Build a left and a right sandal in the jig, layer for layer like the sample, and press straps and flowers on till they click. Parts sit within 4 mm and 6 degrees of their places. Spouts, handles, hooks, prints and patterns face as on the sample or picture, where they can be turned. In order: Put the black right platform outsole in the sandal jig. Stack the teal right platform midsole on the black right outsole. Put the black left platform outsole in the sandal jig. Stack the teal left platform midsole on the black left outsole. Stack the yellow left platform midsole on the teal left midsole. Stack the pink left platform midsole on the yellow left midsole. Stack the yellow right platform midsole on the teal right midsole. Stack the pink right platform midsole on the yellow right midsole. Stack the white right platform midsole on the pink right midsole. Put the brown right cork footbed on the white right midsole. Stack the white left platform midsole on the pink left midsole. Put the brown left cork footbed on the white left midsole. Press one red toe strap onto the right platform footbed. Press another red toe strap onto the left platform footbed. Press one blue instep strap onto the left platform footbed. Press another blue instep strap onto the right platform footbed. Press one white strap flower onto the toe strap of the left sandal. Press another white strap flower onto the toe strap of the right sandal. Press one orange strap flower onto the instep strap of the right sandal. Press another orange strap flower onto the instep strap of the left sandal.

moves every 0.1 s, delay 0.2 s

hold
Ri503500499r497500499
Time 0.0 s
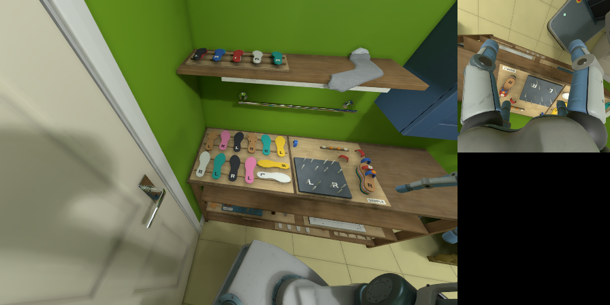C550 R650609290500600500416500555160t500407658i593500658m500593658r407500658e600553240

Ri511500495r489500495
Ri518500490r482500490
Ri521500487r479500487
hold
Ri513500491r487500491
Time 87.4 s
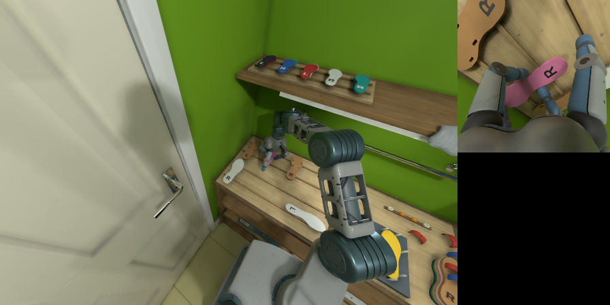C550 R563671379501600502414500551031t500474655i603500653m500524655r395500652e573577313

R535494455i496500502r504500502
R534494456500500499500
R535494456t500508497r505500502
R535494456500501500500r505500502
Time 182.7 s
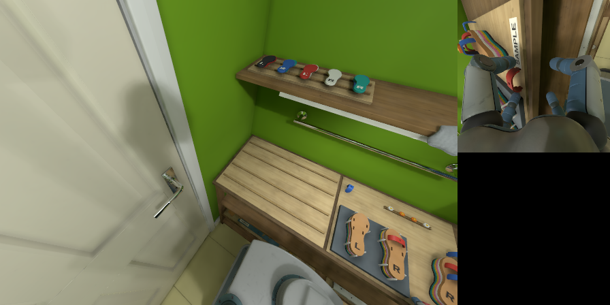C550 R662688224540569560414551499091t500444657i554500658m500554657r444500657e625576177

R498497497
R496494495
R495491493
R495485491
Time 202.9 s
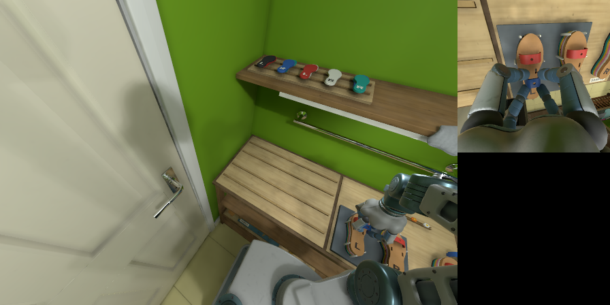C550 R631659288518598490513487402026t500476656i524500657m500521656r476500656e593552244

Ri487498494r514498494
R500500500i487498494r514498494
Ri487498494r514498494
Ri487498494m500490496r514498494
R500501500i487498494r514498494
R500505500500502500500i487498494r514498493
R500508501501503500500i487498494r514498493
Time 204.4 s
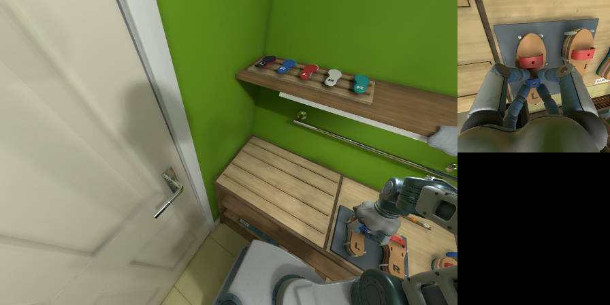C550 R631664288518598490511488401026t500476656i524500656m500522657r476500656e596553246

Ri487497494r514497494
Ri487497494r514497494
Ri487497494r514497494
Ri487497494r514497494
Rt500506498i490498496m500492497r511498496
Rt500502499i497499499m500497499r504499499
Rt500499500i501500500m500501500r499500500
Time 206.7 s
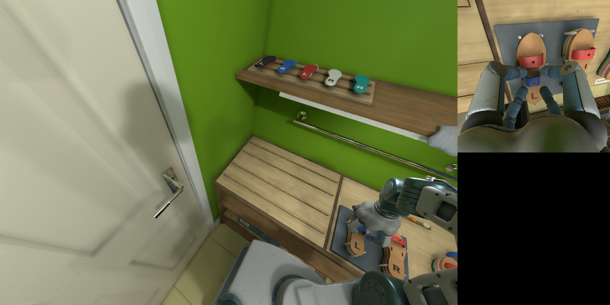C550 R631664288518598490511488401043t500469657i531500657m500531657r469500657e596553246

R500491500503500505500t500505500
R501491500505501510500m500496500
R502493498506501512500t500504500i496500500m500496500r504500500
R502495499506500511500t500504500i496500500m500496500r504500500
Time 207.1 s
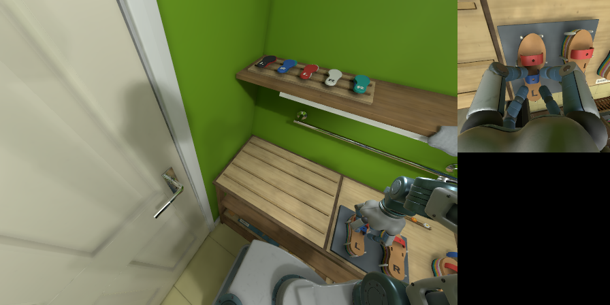C550 R631660288511599494511492401036t500473657i528500657m500528657r472500657e596552242

R501497500504500507500t500504500m500496500r504500500
R501499500502500503500t500504500i496500500m500496500r504500500
Rt500504500i496500500m500496500r504500500
Rt500505500m500496500r504500500
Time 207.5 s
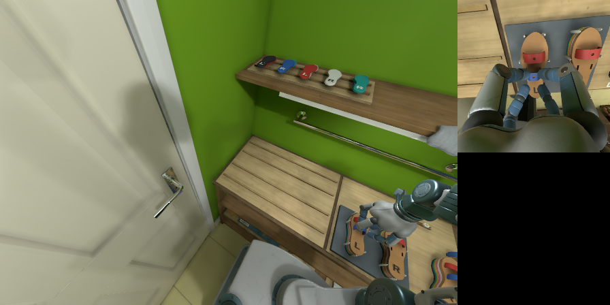C550 R631659288500600500511500401027t500478657i524500657m500523657r476500657e598553239

Rt500504500i496500500m500496500r504500500
Rt500505500i496500500m500496500r504500500
Rt500505500m500496500r504500500
Rt500505500i496500500m500495500r504500500
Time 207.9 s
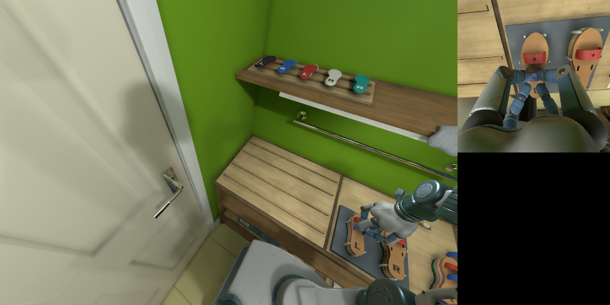C550 R631659288500600500511500401017t500483657i520500657m500519657r481500657e598553239

Rt500505500i496500500m500495500r504500500
Rt500505500i496500500m500495500r504500500
Rt500505500i496500500m500495500r504500500
Rt500505500i496500500m500495500r504500500
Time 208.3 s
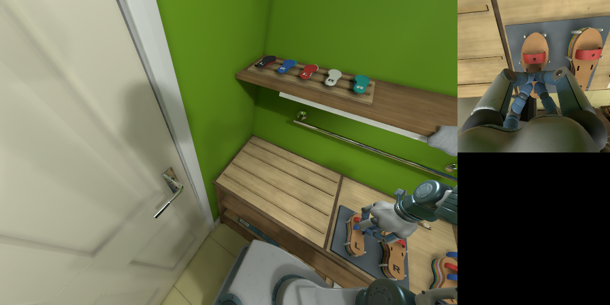C550 R631659288500600500511500401005t500489657i515500657m500513657r485500657e598553239

Ri496500500m500495500r505500500
R500501500t500504499i495500500m500495500r506500500
R500503500i494500500m500495500r507500500
R500505500i493500499m500495499r508500499
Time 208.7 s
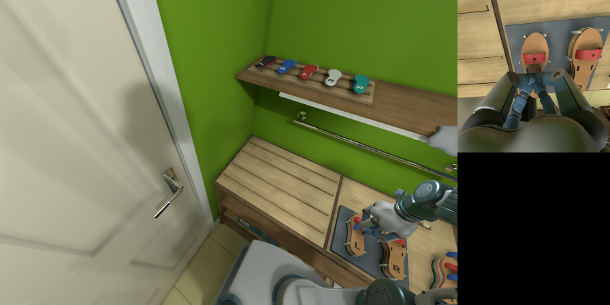C550 R631659288500600500511500401000t500491659i514500658m500510659r487500659e598553240

R500506500t500504498i496500498m500495498r506500497
R500508500t500508497i490500495m500490495r511500494
R500510500t500510496i488500494m500488494r513500493
R499512500t500509496m500488494
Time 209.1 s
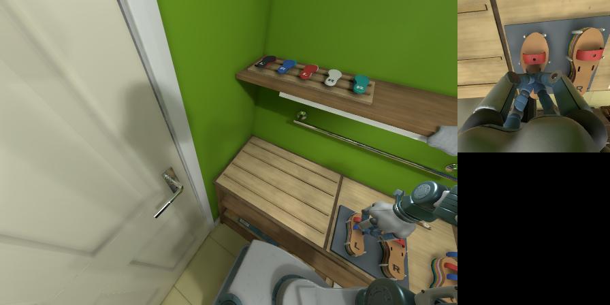C550 R631660288500600500511500401000t500491659i513500659m500509659r488500660e599553241

R499514499i489500494
R500515499i488500494m500488494r513500493
Rt500509495i487500493m500486493r515500492
Rt500510494i485500492m500485492r517500491
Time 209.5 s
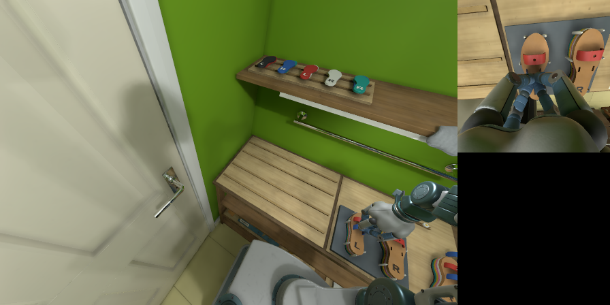C550 R632660289501600501511500401000t500492659i512500659m500509659r488500659e599553241

Rt500512494i483500491m500483491r519500490
Rt500512493i482500490m500482490r520500489
Rm500481490
Ri481500489m500481489r521500488
R499511499t500509494i485500491m500485491r517500490
R499504499t500495498i499500496m500501496r502500495
R499498499t500481500i515500499m500519499r485500498
R500491499t500477500i521500500m500525500r479500499
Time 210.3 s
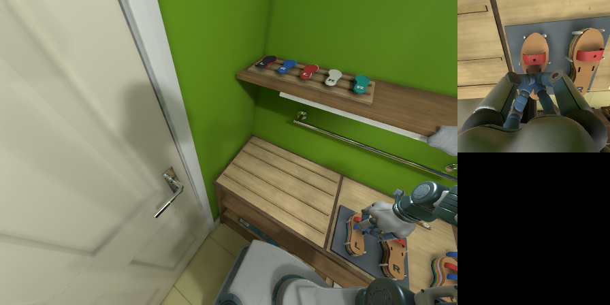C550 R631660288500600500511500401000t500491658i513500658m500509658r488500659e598553240

R505486498500501499500t500480501
R515487496499502498500t500489500i511500500
R529492494497502497500r495500500
R542498492496503496500
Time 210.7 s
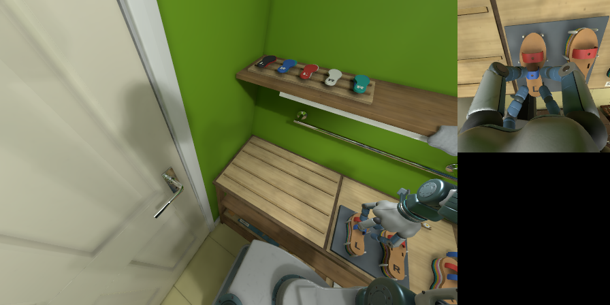C550 R634656287501600499510499401045t500468658i532500658m500532658r468500658e597552238

R549502490496504495500
R551504488496505494500
R551505488495505494500e524509514
R551506489495505493500
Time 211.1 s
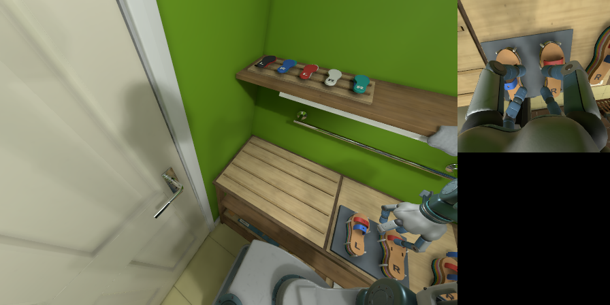C550 R654656283507600493504493400048t500466658i533500657m500533658r467500658e604554244

R551507489496504493500
R551508489496504493500
R551509489496504493500
R551510489496505493500
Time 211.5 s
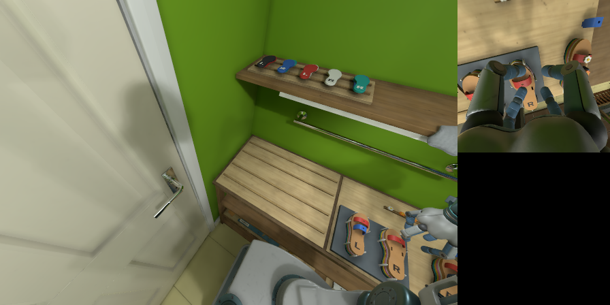C550 R676658278515598486497487401048t500466658i533500657m500534658r466500658e616559251

R551510489496504492500
R551511489496504492500
R550511489496504493500
R550511490497504493500
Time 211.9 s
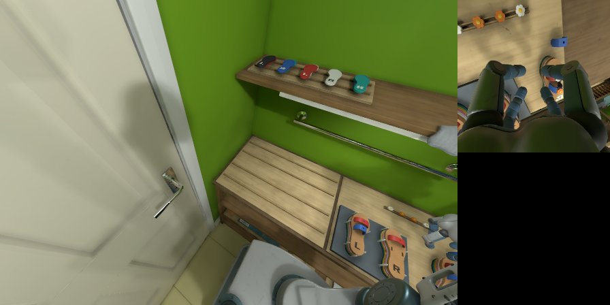C550 R698663273523595479489482402048t500466658i533500657m500534658r466500658e628567258

R544510491497503493500
R534507493498502494500
R521504496499502496500
R510502499499501497500
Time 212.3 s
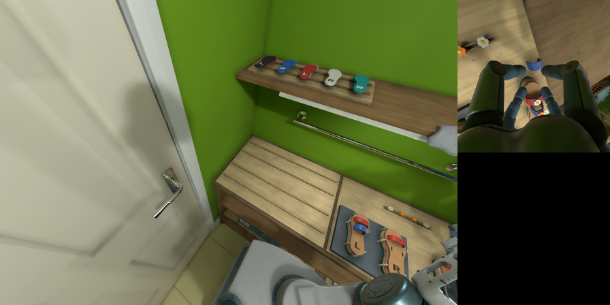C550 R716667269529592474482479404048t500466658i533500657m500534658r466500658e638578262

hold
hold
hold
R500500500
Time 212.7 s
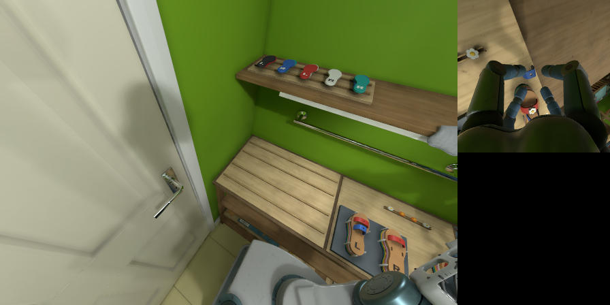C550 R719667269531591473481478404048t500466658i533500657m500534658r466500658e639579263

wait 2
R503507498500499501500
R505515496
R504519496
R501519498
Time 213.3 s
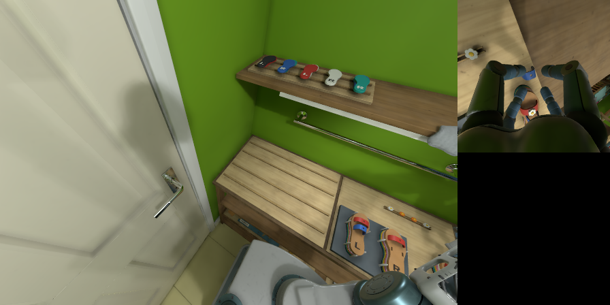C550 R720670268530592473482478404048t500466658i533500657m500534658r466500658e640581263

R500514500
R500509500
R500504500
hold
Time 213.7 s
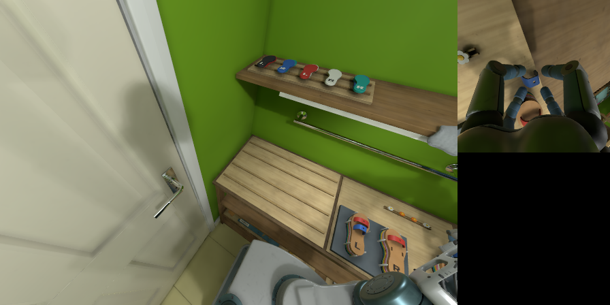C550 R720676267530592473482478404048t500466658i533500657m500534658r466500658e642584263

hold
Rt500507500i494500500m500493500r506500500
Rt500502499i498500499m500497499r502500499
Rt500505498i493500498m500492497r508500498
Rt500505500i496500500m500494500r505500500
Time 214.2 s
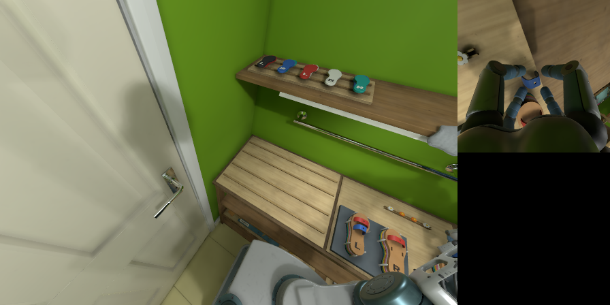C550 R720677267530592473482478404043t500469658i531500657m500531658r469500658e642584263

Rt500503501i497500501m500496501r503500501
Rt500503501i498500501r503500501
Rt500504500i497500500m500497500r504500500
Rt500501500i499500500m500499500r501500500
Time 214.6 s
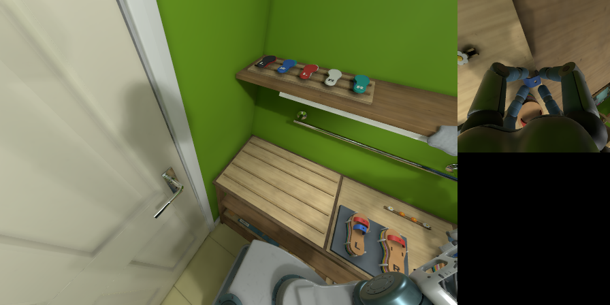C550 R720677267530592473482478404033t500474658i527500657m500525657r473500657e642584263

Rt500504498i494500497m500493497r506500497
Rt500507496i488500495m500488495r512500494
Rt500509495i485500493m500486493r515500493
Ri486500494m500490495
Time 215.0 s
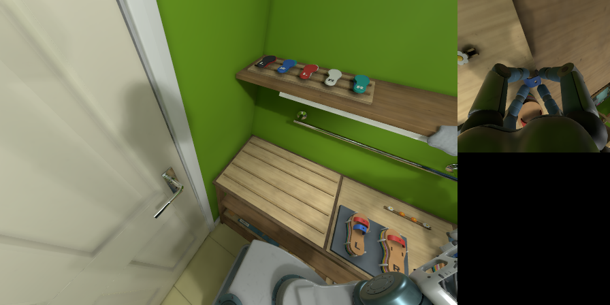C550 R720677267530592473482478404027t500476657i526500657m500521656r475500657e642584263

Rt500507497m500493496
Rt500504499i492500497m500498499r510500496
hold
hold
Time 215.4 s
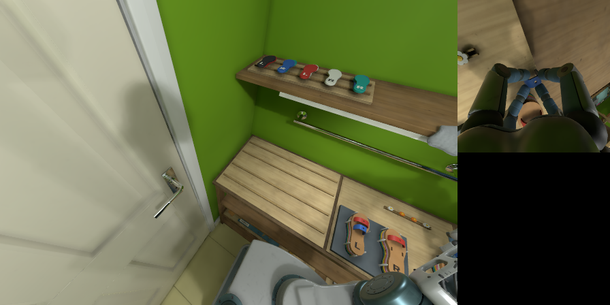C550 R720677267530592473482478404021t500477656i524500656m500517654r476500657e642584263

R497500507
R494500513e497502505
R495499511
hold
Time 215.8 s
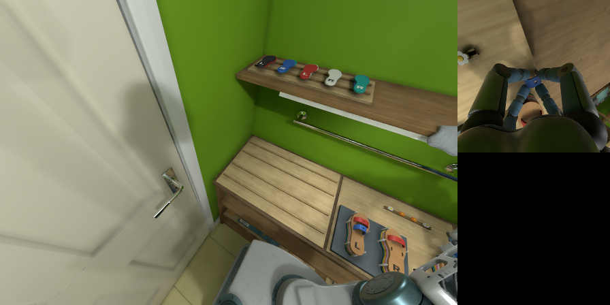C550 R719677269530592474482478404022t500477656i525500656m500517655r476500657e641584265

R500500501
hold
hold
hold
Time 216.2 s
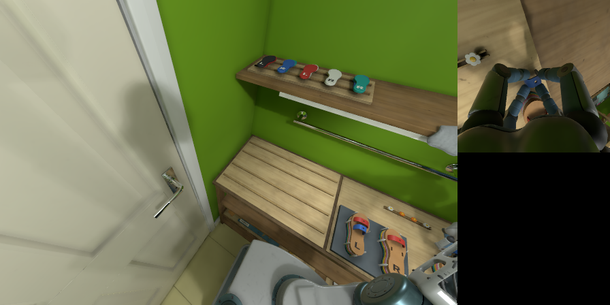C550 R718677271530592473482478404022t500477656i525500656m500517655r476500657e641584265

Rt500502499i496500498m500499499r505500498
Rt500499500i499500500m500499500r499500500
Rt500498500i502500500m500502500r498500500
Rt500496500i504500500m500504500r496500500
Rt500490500i510500500m500514501r490500500
Ri510500501m500514502
Rt500493501i506500501m500512502
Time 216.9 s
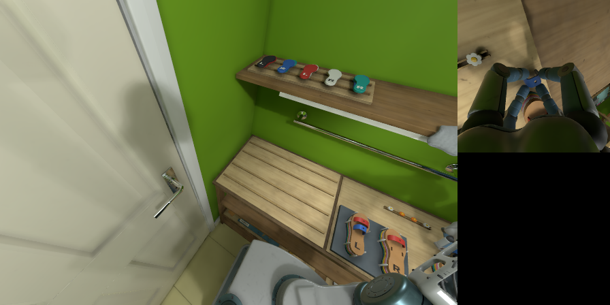C550 R718677271530592473482478404028t500473657i527500657m500520655r473500657e641584265

Rm500507501
R499495500i501500500m500504501
R498485502
R496479503
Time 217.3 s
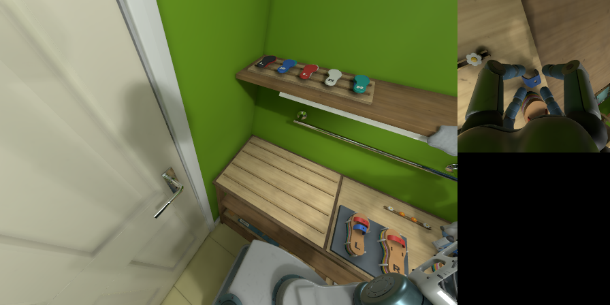C550 R718676271530592473482478404050t500465658i535500658m500534657r464500657e641584265

R496478503
R498484502
R499492501
hold
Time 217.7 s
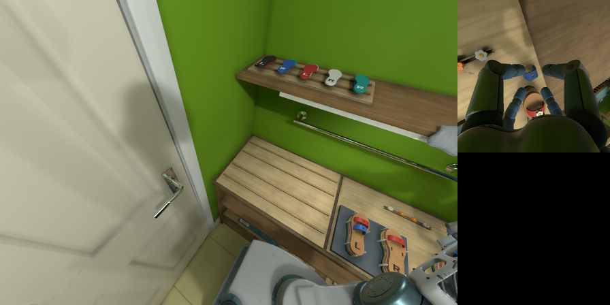C550 R717668272530592474482478404051t500465658i536500657m500535657r464500657e638580265

hold
hold
hold
R500500499501496500500t500502500i498500500m500498500r501500500
R500500499502493500500t500505498i493500498m500493498r507500498
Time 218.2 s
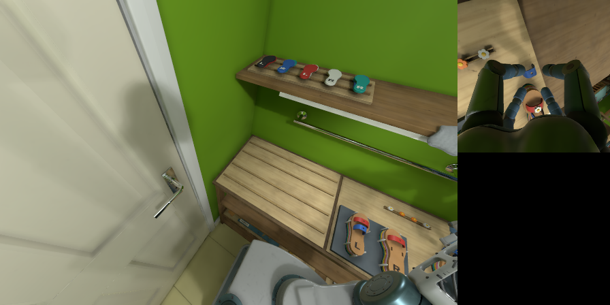C550 R717667272530592473482478404051t500465658i536500657m500535657r464500657e638579265

R500499497503490500500t500502500i498500500m500498500r502500500
R500499498504487500500t500505498i493500498m500493498r507500498
R500499497505486500500t500500501i499500500m500499500r500500501
R499499497505487499500t500504499i493500498m500493498r506500499
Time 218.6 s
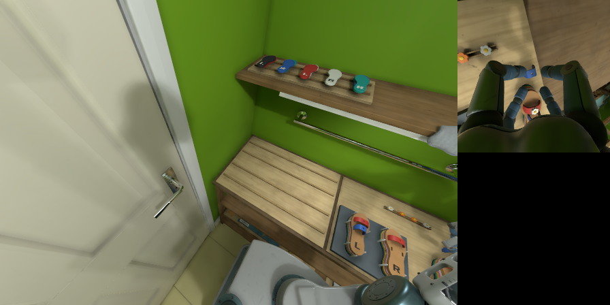C550 R717667272534592481496482402044t500468657i532500657m500531657r468500656e637576259

R500499498504490499500t500498501i503500501m500503501r498500501
R500500499503493500500r498500501
Rm500505502
R500500499500499500500
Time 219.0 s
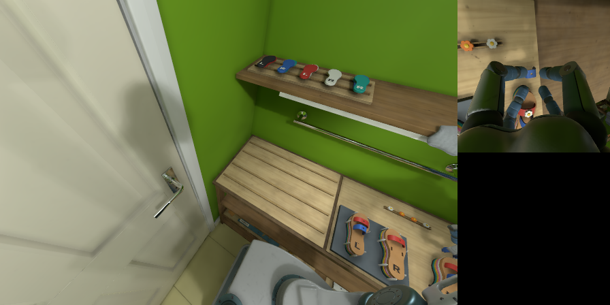C550 R717667271537593492511487401042t500469657i530500656m500530656r470500657e635572252

hold
hold
hold
R504508500500499500500
R507515500
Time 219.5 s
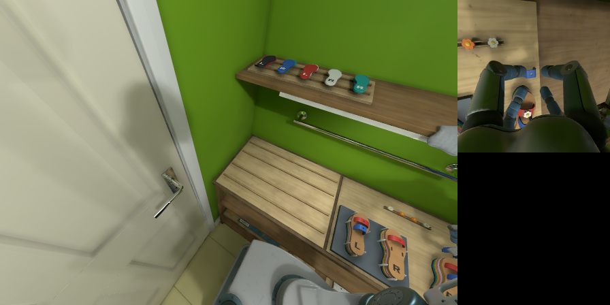C550 R717667271537593492512487402045t500468657i532500657m500532658r468500657e635572252

R505519499
R502519499
R500514500
R500509501
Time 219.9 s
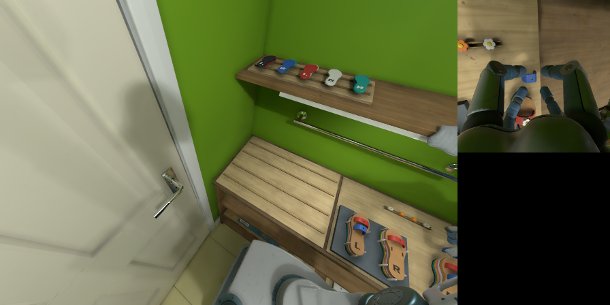C550 R719673271536593493513487402045t500468657i532500657m500532658r468500657e638576253

R500504500
hold
hold
Rt500510500i490500500m500495500r509500500
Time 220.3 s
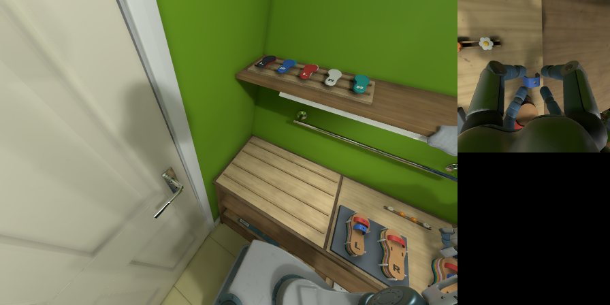C550 R719676271537593493513487402045t500468657i532500657m500532658r468500657e639577253

hold
Rt500505500i496500500m500495500r505500500
Ri496500500m500495500r499500500
Rm500495500r499500500
Rt500505498i495500498m500495497r507500497
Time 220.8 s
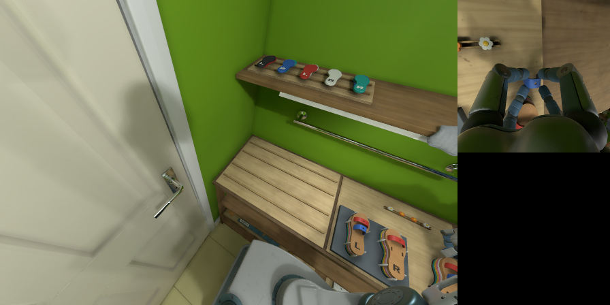C550 R719676271537593493513487402033t500475658i525500657m500527658r474500658e639577253

Rt500509497i490500496m500491495r513500495
hold
hold
Rm500492497
